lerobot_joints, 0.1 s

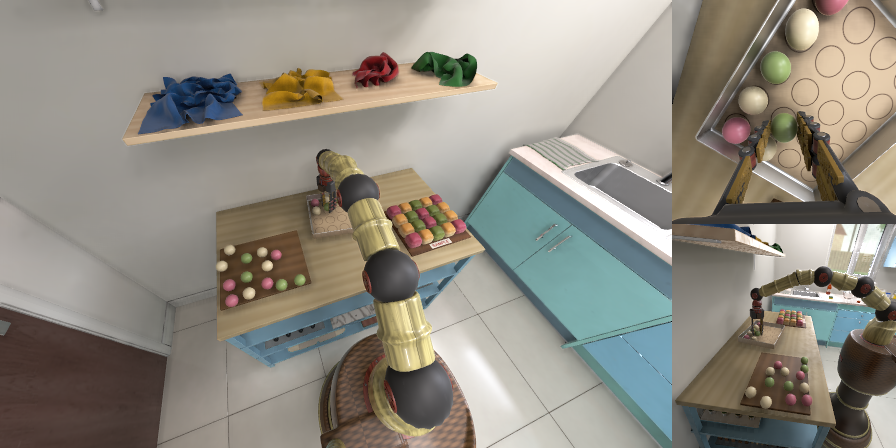R joints 2 58 14 45 0 64 -126, 839 -31 908, -1 0 -100, -83 -55 1, 42. Torso joints 256. Base. Camera 55 169 1742, 60 -19 -77, -29 -96 0
{"j1.pos": 2.2, "j2.pos": 57.9, "j3.pos": 13.6, "j4.pos": 44.8, "j5.pos": -0.1, "j6.pos": 63.8, "j7.pos": -125.9, "grip.pos": 32, "t1.pos": 255.5, "forward.pos": 0.0, "left.pos": 0.0, "turn_left.pos": 0.0}

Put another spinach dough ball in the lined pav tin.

{"j1.pos": 2.2, "j2.pos": 58.9, "j3.pos": 14.0, "j4.pos": 44.5, "j5.pos": 0.0, "j6.pos": 62.5, "j7.pos": -125.8, "grip.pos": 32, "t1.pos": 255.6, "forward.pos": 0.0, "left.pos": 0.0, "turn_left.pos": 0.0}
